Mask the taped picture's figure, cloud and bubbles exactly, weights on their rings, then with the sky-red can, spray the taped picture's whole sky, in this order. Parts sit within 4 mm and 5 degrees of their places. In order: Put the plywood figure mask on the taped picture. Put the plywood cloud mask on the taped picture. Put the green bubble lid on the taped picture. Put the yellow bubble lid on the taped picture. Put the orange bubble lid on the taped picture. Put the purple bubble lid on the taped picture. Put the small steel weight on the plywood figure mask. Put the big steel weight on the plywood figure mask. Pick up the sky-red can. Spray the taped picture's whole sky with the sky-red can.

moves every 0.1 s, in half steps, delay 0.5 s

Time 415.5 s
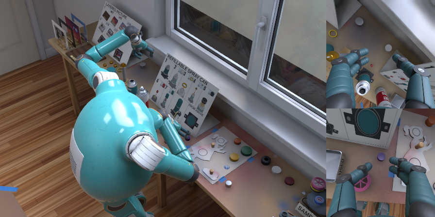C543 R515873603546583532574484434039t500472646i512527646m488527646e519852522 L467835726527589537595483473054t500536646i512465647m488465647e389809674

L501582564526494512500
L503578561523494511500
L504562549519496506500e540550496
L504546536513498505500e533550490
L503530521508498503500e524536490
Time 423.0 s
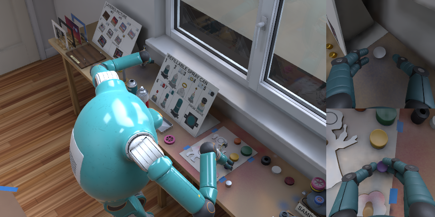C543 R567884559546583531573485434016t500484645i512512644m488521647e530842467 L462872763495567574599515493054t500536646i512465647m488465647e406825675

Rt500492500i500510501m500506500
Rt500492500i500510502m500502500
Rt500492500
Rt500494500i500504501
Rt500495501
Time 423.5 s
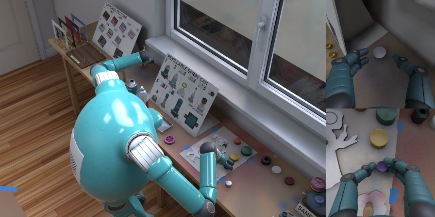C543 R567884559546583531573485434022t500481645i512515644m488524647e530842467 L462872763495567574599515493054t500536646i512465647m488465647e406825675

Rt500496501
hold
hold
R497492499
R496478497e511488495
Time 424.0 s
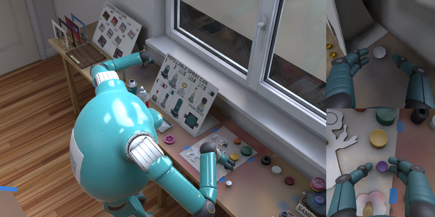C543 R567884559546583532573485434037t500472645i512525646m488527647e530842467 L462872763495567574599515493054t500536646i512465647m488465647e406825675

R496460491501498497500t500501500i500501500
R492452479t500501500i500503501m500502500
R488456457505492493500
R486470436509488491500i500502500
R483484417512484488500
R481492407513484487500e437432373
R481500411512484488500
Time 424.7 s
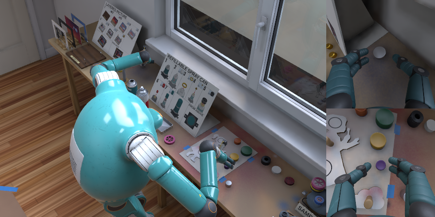C543 R566878557546582532574484434039t500470646i512526646m488527647e531840465 L462873763495568574599515493054t500536646i512465647m488465647e406825675

R484502423510486488500
R487504442507488492500
R490504458504492496500
R496502473503496496500
R498502483503498496500
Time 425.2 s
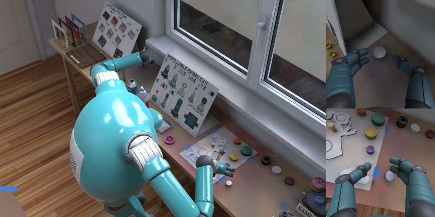C543 R562872538550574545579483441041t500470646i512528647m488529647e522829441 L462872763495568574599515493054t500536646i512465647m488465647e406825675

hold
hold
hold
hold
hold
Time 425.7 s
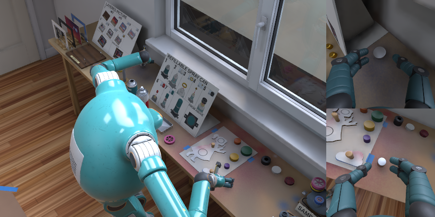C543 R560873525550569553582480447041t500470646i512528647m488529647e510815425 L462872763495567574599515493054t500536646i512465647m488465647e406825675

R505506506
R512512512
R521522516
R526528521
R522528518
R512526512
R508524507
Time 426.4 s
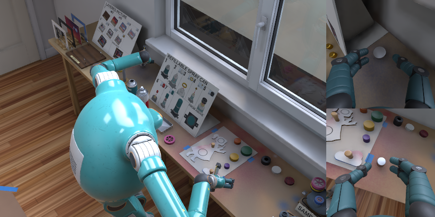C543 R560874526551568553582480447041t500470646i512528647m488529647e509815425 L462872763495567574599515493054t500536646i512465647m488465647e406825675

R504524504t500501500m500498499
R504518503t500504499i500497500m500496499
R503512501t500502500i500498500m500498500e504500504
Rt500503499i500498499m500497499e505496502
Rt500499500i500500501m500501500
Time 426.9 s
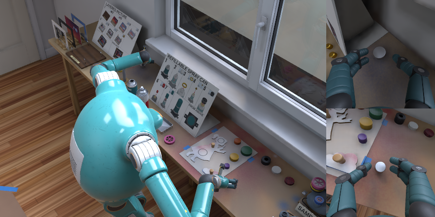C543 R565881530550568553582480447041t500470646i512528647m488529647e512823430 L462872763495568574599515493054t500536646i512465647m488465647e406825675

Rt500499500i500500501m500501500
hold
Rt500503500i500495499m500496500
Rt500511500i500494499m500489500
Ri500494499
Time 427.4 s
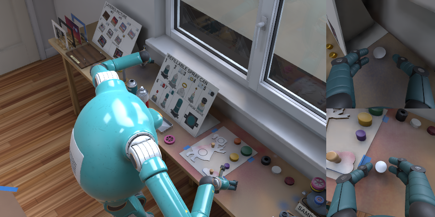C543 R566884530550568553582480447035t500473645i512526646m488525646e512825431 L462872763495567574599515493054t500536646i512465647m488465647e406825675

Rt500504500i500495500m500495500
Rt500499500i500496500m500501500
Ri500496500
Rt500504499i500499500m500496499
Rt500508498i500498499m500493498
Rt500511496i500496498m500490497
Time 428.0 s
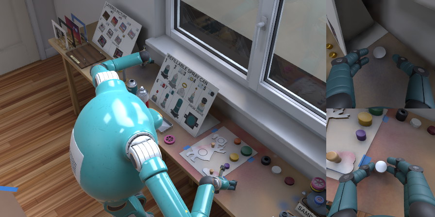C543 R566884530550568553582480447024t500480646i512521646m488520647e512825431 L462872763495567574599515493054t500536646i512465647m488465647e406825675

Ri500496498
Rt500509497i500496499m500489497
Ri500498500
hold
hold
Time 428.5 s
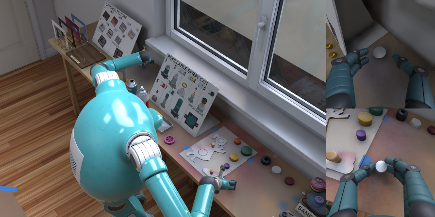C543 R566884530550568553582480447021t500481645i512516646m488520647e512825431 L462872763495567574599515493054t500536646i512465647m488465647e406825675

R499488498
R498474501
R497460508
R495456522
R494462547501500497500
R495472572503498496500
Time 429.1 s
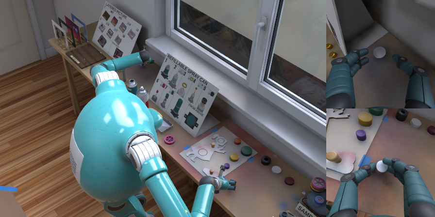C543 R566884530550568553582480447018t500482645i512512645m488521647e512825431 L462872763495567574599515493054t500536646i512465647m488465647e406825675

R495478589503496496500e536556565
R494480597502496495500e542554580
R497484602500494496500
R499490601499494498500
R501498602498492501500
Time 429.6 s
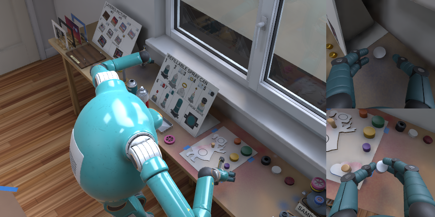C543 R565874537551567554582480447018t500482645i512512645m488521647e515824433 L462872763495567574599515493054t500536646i512465647m488465647e406825675

R503502601498490501500e540522594
R508498601499488503500e541508591
R509494598499488503500e537502589
R503498592499488503500e528500584
R495506580499488503500t500507498m500487496e520500573
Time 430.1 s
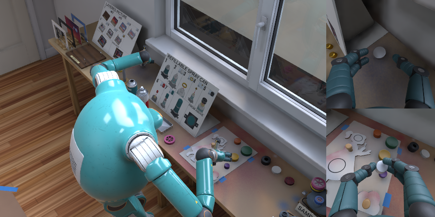C543 R564870564550566556584478451018t500482645i512512645m488521647e526839455 L462872763495567574599515493054t500536646i512465647m488465647e406825675

R491510563499492503500e510502555
R489512546499494503500e504504540
R492508529501496502500
R496506515
R499502507
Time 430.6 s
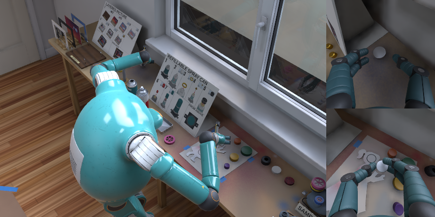C543 R565871590542568560590479461018t500482645i512512645m488521647e535842479 L462872763495567574599515493054t500536646i512465647m488465647e406825675

hold
hold
hold
hold
R504510503
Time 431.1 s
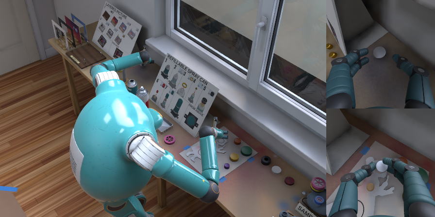C543 R563873600539568562592481465018t500482645i512512645m488520647e537842489 L462872763495567574599515493054t500536646i512465647m488465647e406825675

R508520507
R509528509
R509528509
R505524506
R504518503
R500514500
R500512500
R500508500
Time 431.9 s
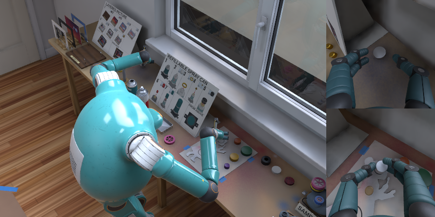C543 R565877601539568562591481464018t500482645i512512645m488520647e536844490 L462872763495567574599515493054t500536646i512465647m488465647e406825675

Rt500506498m500491497
Rt500502499m500497499
Rt500499500i500501500m500501500
Rt500498500i500502500m500502500
Rt500497500i500504500m500503500
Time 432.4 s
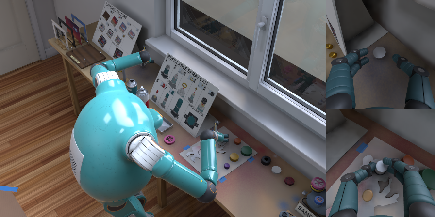C543 R566882602539568562591480465018t500482645i512512645m488520647e534845491 L462872763495567574599515493054t500536646i512465647m488465647e406825675

Rt500496500i500505500m500504500
Rt500492500i500511501m500506499
Ri500510501m500504499
Ri500508501m500502499
Ri500505501
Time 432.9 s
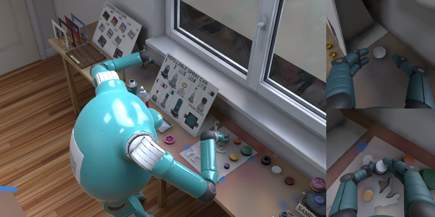C543 R565882602539568562591480465021t500480645i512513645m488522647e534845491 L462872763495567574599515493054t500536646i512465647m488465647e406825675

hold
hold
L496508511
L495518525
L494528532
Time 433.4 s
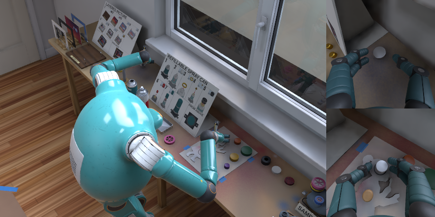C543 R565882602539568562591481465037t500472645i512524646m488528647e534845491 L462872763495567574599515493054t500536646i512465647m488465647e406825675

L494532532
L496532524
L499530516t500499500i500501500m500501500
L499524507t500496499i500503499m500503499
L500516504t500499500i500501500m500501500
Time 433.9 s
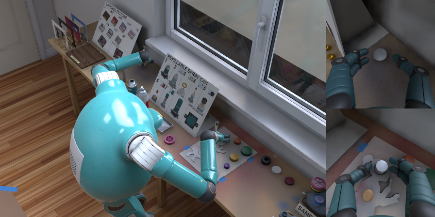C543 R565882602539568562591481465039t500471645i512527646m488528646e534845491 L461875766495568574599515494054t500536646i512465647m488465647e408825675

L499508503t500496500i500503500m500503500
L500502500t500500501i500500501m500500501
Lt500501500
Lm500499500
Lt500495500i500505500m500505500
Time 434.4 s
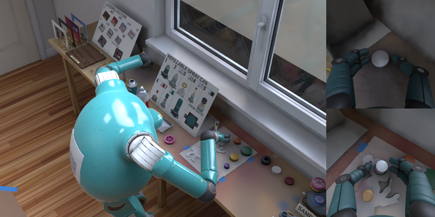C543 R566882602539568562591481465039t500471645i512527646m488528646e534845491 L461883771495568574599515493050t500534645i512466646m488467646e413829675

Lt500488500i500512500m500512500
Lt500496499i500504499m500504499
Lt500498500i500503500m500503500
Lt500497499i500502499m500503499
Lt500491499i500507499m500508499
Lt500487497i500510498m500511498
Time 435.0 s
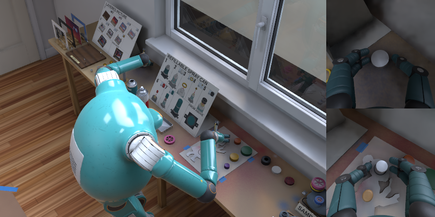C543 R566882602539568562591481465039t500471645i512527646m488528646e534845491 L461883771495567574599515493048t500533645i512468647m488468647e414829675

Lt500487496i500509498m500512497
Lt500487496i500507498m500515496
Lm500516496
hold
hold
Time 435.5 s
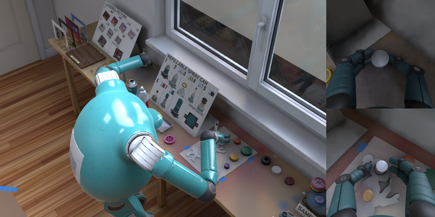C543 R566882602539568562591481465039t500471645i512527646m488528646e534845491 L461883771495567574599515493033t500525645i512478646m488473647e414829675

R499488498 L499486498
R498472496e513486494 L500472496
R496454488 L502452490500506500500
R496444478501502502500 L505442482498512501500e462464508
R495438458506512504500 L507434470496520500500e445452507
R494438438509522505500 L510432457494530501500
R494438425512524505500 L509436451494536501500
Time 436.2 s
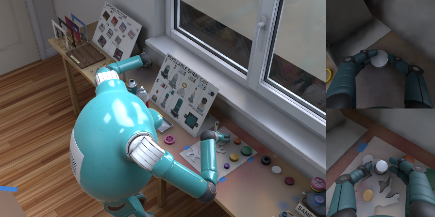C543 R565881602539568562591481465039t500471645i512527646m488528646e534845491 L461882771494568573599515494027t500523645i512486644m488472647e413829675

R494434420512526507500e487496442 L511438450493538499500
R496438419512526507500e487492442 L510444448493536499500
R496438419512526505500e487492446 L509446446496536500500
R496442424510524506500 L507452443497536499500
R496444433510522506500 L506454439497536499500
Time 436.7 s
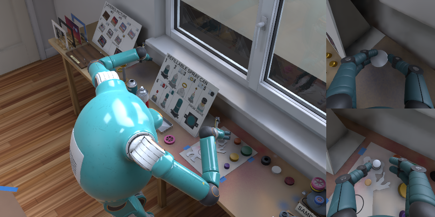C543 R564867593542567561589484456039t500471645i512527646m488528646e536843484 L462868765505569572597515479027t500523645i512486644m488472647e401819676

R497456448509518505500 L503458438497536499500
R498470461505514502500 L504462436499538498500
R500480473503508501500 L505466433498538496500e457480472
R499488485503504501500 L504468431498536496500
L506468430501536497500
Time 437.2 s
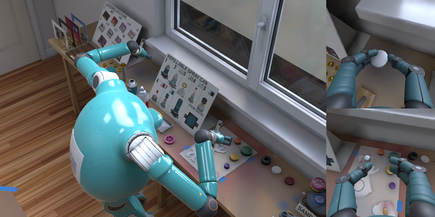C543 R564850571552563557576495436039t500471645i512527646m488528646e532841469 L466853750529572563584513447027t500523645i512486644m488472647e386807673

L506472430501538497500
L510474430499538498500
L512474429499538498500
L514476428499538498500
L514478428501536497500
